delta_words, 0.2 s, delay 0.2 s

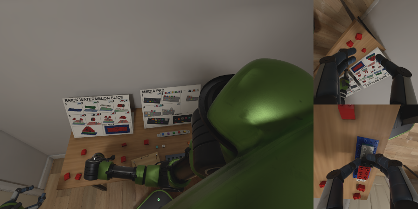R -304 893 213, 1 100 -5, 39 -5 -92, 18, tips 0 -18 145, 12 9 143, -12 24 147. L -560 770 76, -2 77 64, -73 -45 51, 45, tips 0 32 145, 12 -30 147, -12 -31 147. Base. Camera 1815, 0 79 61, 100 0 0

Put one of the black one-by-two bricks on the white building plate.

R left 5 down 4 away 2 tipnear 1 ccw 1 close 15t500508497i500500500m500484495 L right 0t500501500i500500500m500500500 B500500500
